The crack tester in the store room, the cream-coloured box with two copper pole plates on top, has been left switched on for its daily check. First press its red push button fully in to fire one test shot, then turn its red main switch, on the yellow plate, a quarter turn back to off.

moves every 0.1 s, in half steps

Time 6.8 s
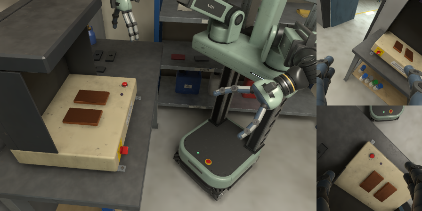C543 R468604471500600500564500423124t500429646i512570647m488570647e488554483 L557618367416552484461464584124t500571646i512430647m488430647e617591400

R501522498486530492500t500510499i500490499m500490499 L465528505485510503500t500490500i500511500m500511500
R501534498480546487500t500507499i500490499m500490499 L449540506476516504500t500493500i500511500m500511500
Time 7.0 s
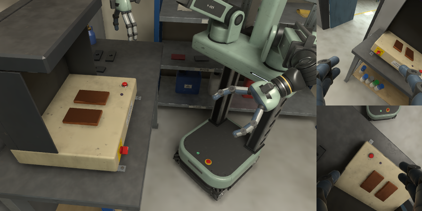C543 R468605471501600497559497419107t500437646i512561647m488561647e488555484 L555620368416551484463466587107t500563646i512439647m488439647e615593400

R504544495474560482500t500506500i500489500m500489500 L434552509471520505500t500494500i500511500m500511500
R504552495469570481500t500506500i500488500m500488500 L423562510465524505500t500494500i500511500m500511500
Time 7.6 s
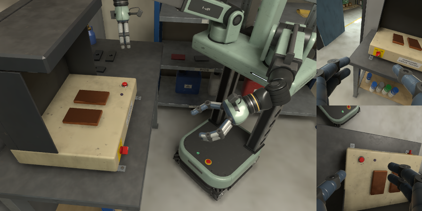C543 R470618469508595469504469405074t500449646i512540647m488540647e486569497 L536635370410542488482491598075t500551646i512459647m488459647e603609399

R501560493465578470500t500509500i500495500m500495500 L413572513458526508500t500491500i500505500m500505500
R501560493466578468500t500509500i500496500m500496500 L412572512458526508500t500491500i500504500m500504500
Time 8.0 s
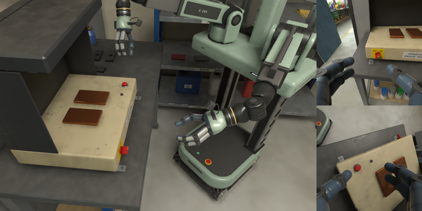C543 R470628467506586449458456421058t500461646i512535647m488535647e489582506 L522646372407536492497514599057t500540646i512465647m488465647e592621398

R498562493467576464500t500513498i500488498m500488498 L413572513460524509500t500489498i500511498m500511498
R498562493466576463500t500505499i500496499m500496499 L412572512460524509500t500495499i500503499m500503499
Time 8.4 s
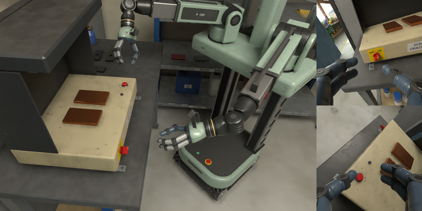C543 R469638466497574433422456455045t500468645i512530646m488530646e495596513 L507658374405530497508535593042t500531645i512472646m488472646e581634395

R502562491469576462500 L413572513458524510500t500504501
R502562491469574462500 L413572513458522510500i500494501m500494501
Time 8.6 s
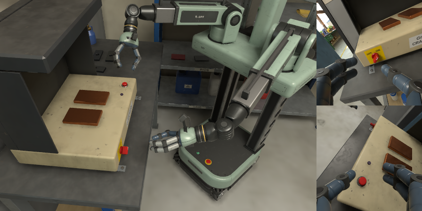C543 R469643465489569428411462476050t500466645i512533646m488533646e499603515 L500664375404527500513546588046t500532645i512469646m488469646e575641393

R503558492467572464500t500499500 L416568513460522509500
R503552492471566466500 L423564510463520509500
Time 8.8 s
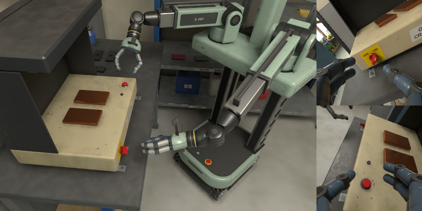C543 R468648464482564425404470498051t500466645i512533646m488533646e504609516 L493670376403524503517556581050t500534646i512467647m488467647e568647392

R504542495476554473500 L437552509468516508500
R504532495482540481500 L454538507477512507500
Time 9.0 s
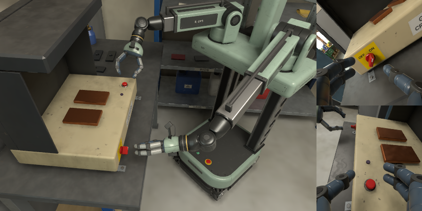C543 R469652463474560424404479517051t500465645i512533646m488533646e508614517 L487674377403522506519564574051t500535646i512467647m488467647e563652390

R502520497489526488500 L471522505486508504500
R501510498495514493500 L485512503493504502500
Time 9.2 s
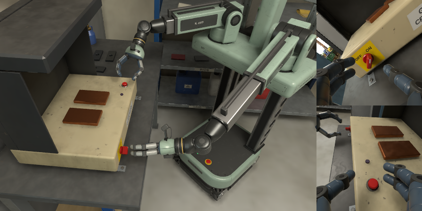C543 R469654463470558424405484526051t500465645i512533646m488533646e511616517 L484677378403521508520568570051t500535646i512467647m488467647e560655390

hold
hold
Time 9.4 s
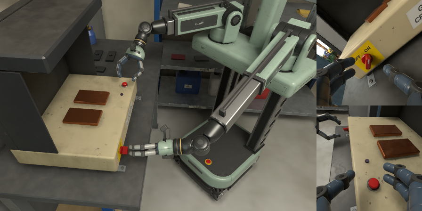C543 R469654463469558425405486529051t500465645i512533646m488533646e512617517 L484677378403521508521569569051t500535646i512467647m488467647e560656389

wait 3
L501496498
R501496498
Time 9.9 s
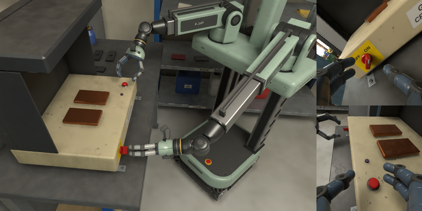C543 R469654463469558425405486529051t500465645i512533646m488533646e512617516 L484678378403521508520569569051t500535646i512467647m488467647e560656389

L501496498
hold
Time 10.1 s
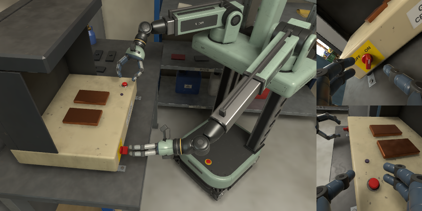C543 R469654463469558425405486529051t500465645i512533646m488533646e512617516 L484677378403521508520569569051t500535646i512467647m488467647e560656389

hold
Rt500507500i500493500m500493500 L500498500t500493500i500507500m500507500
R503502500t500512500i500488500m500488500 L496498499t500488500i500512500m500512500
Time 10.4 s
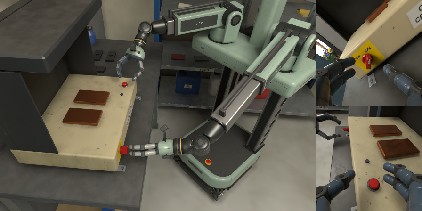C543 R469654463469558425405486529049t500467645i512532647m488532647e512617516 L484677378403521508520569569048t500533646i512468647m488468647e560656389

R503508500t500512500i500488500m500488500 L490500500t500488500i500512500m500512500
R504512498t500504499i500497499m500497499 L486500499t500495499i500504499m500504499
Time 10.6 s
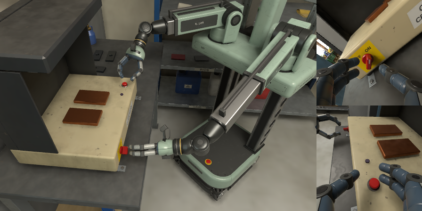C543 R469655463469558425405486529031t500475645i512524647m488524647e512617516 L483677377403521508520569569031t500524646i512476647m488476647e559656389

R504514498t500513496i500489497m500489497 L486502499t500486495i500511497m500511497
R504514498t500505499i500496499m500496499 L486502499t500494498i500504499m500504499
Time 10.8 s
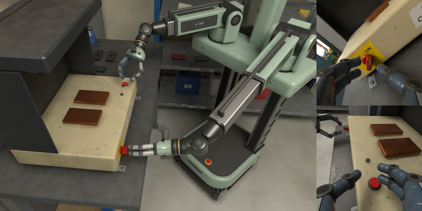C543 R469656463469558425405486529025t500479644i512521645m488521645e512618516 L482677377403521508520569569024t500520644i512479646m488479646e558656389

R504514498t500512496i500490497m500490497 L486502499t500489497i500509498m500509498
R505512497t500496502i500503502m500503502 L486502499t500501501i500501500m500501500
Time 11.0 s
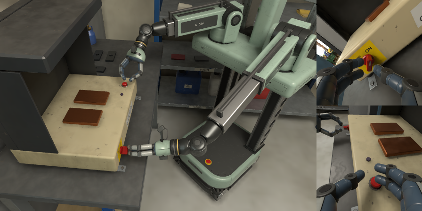C543 R469657462469558425405486529015t500485643i512516645m488516645e512619516 L481678377403521508520569569014t500514643i512484645m488484645e557656389

R505512497i500504502m500504502 L486500502t500507503i500496502m500496502
R504512498t500493503 L486500502i500495502m500495502
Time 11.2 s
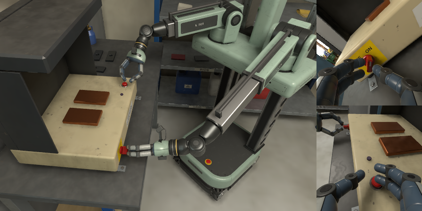C543 R470658462469558425405486529019t500482644i512518646m488518646e513620516 L480678377403521508520569569015t500516644i512484645m488484645e556657389

R503512500 L486500502
R500512500 L486502502
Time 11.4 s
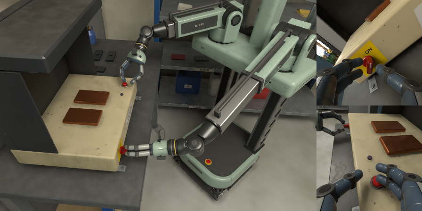C543 R470659462469558425405486529023t500480645i512520646m488520646e513621516 L478678377403521508521569569023t500521645i512481646m488481646e555657389

R500510500 L486502502
R500510500 L486502502
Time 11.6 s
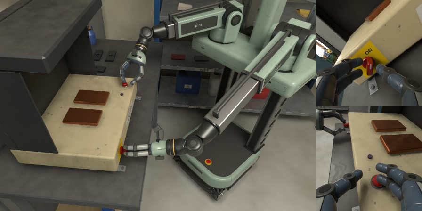C543 R470660462469558425405486529024t500479645i512520646m488520646e513621516 L477678377403521508521569569023t500521645i512481646m488481646e554657389

R500510500 L487502500
R500510500
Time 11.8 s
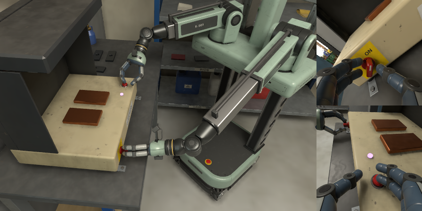C543 R470661462469558425405486529024t500479645i512520646m488520646e513622516 L476679378403521508521569569023t500521645i512481646m488481646e553657389

R500510500
R500510500
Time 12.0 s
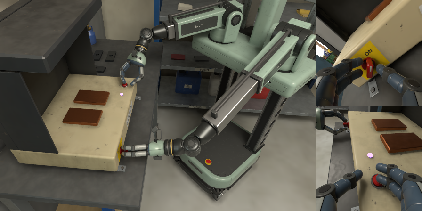C543 R470662462468558425405485529024t500479645i512520646m488520646e513623516 L476679378403521508520569569023t500521645i512481646m488481646e552657389

R502514501
R500498500m500500501
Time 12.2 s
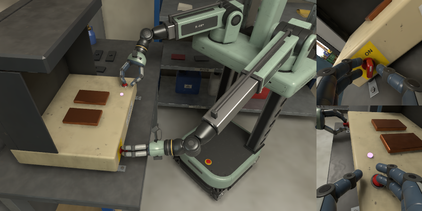C543 R470662462468557425405485529024t500479645i512520646m488520646e513623516 L476679378403521508520569569023t500521645i512481646m488481646e552657389

hold
hold
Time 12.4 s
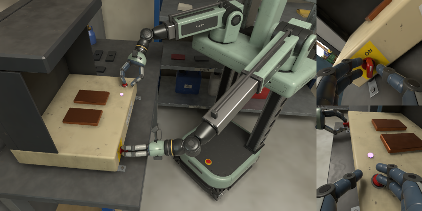C543 R470662462468558425405485528024t500479645i512520646m488520646e513623516 L476679378403521508520569569023t500521645i512481646m488481646e552658389

hold
hold
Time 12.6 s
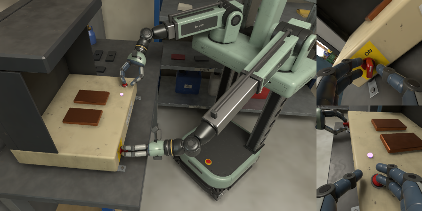C543 R470661462468558425405485529024t500479645i512520646m488520647e513622516 L476679378403521508520569569023t500521645i512481646m488481646e552657389

hold
R503486500 Lt500495500i500505500m500505500
R506470499
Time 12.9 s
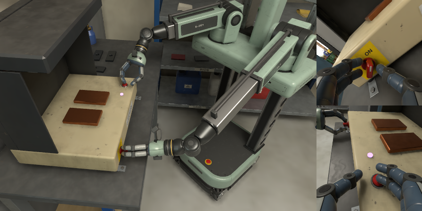C543 R470661462469558425405486529024t500479645i512520646m488520647e513622516 L476679378403521508520569569022t500520646i512481647m488481647e552657389

R511450499500494500500 Lt500495500i500505500m500505500
R520436498500488500500t500494500i500506500m500506500 Lt500495500i500505500m500505500
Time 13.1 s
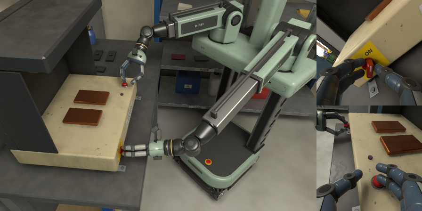C543 R471658462469558425405486528024t500479645i512520646m488520647e513620516 L476679377403521508520569569014t500516645i512485647m488485647e552657389

R528428500500480500500t500482500i500518500m500518500 Lt500495500i500501500m500505500
R537428499500474500500t500471500i500528500m500528500 Lt500497500i500499500m500505500
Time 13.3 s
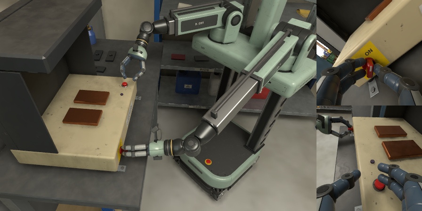C543 R473652462472558423404486524037t500472646i512527647m488527647e513615516 L476679377403521508520569569011t500514646i512485647m488488647e552657389

R542430498500470500500t500465500i500535500m500535499 Lt500500499m500505500
R544434496498468499500t500463499i500538499m500538499 Lt500495498i500504499m500503499
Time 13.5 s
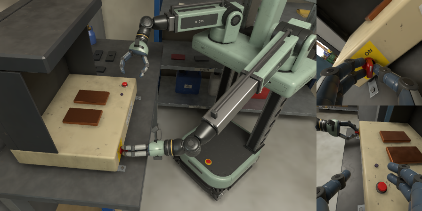C543 R476647462478558422402485516079t500451646i512547647m488547648e513611517 L476679377403521508520569569011t500514646i512485647m488489647e552657389

R540446498498472499500t500473499i500526499m500526499 Lt500489496i500509497m500507497
R532458498498476499500t500487499i500514499m500514499 L499500502503500500500t500483493i500513495m500511494
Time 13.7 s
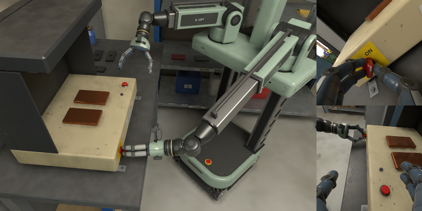C543 R480642461485558420401486508124t500429646i512570647m488570647e513607518 L476679378403521508520569569008t500513645i512488646m488489647e552657389

R521476499t500496500 L500498500524494499500i500511496m500512494
R511486499500492500500t500499500 L500498500552488495500t500484493m500513494
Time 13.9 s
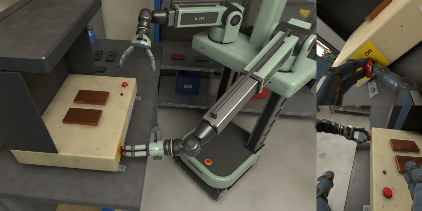C543 R482640461490558419401486503126t500425646i512574647m488574647e512605518 L476679378403521508520567571006t500512645i512489646m488489646e552658389

L500498500587482493500
L500498500614476491500
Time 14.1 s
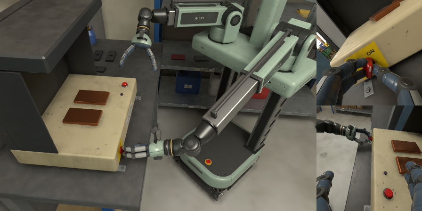C543 R482639461490558419401486502126t500425645i512574647m488574647e512605518 L476679378403521508518552584006t500512645i512489646m488489646e552657389

L500498500633472490500t500485493
L500498500640470488500
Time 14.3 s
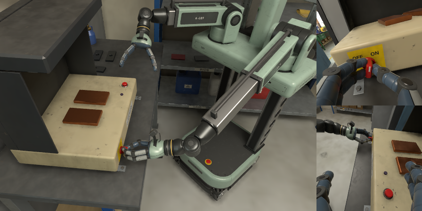C543 R482639461491558419401486501126t500424645i512574647m488574647e512605518 L476679377402521508512519597006t500511645i512489646m488488647e552657389

L500498500642470488500
L500498500640470488500
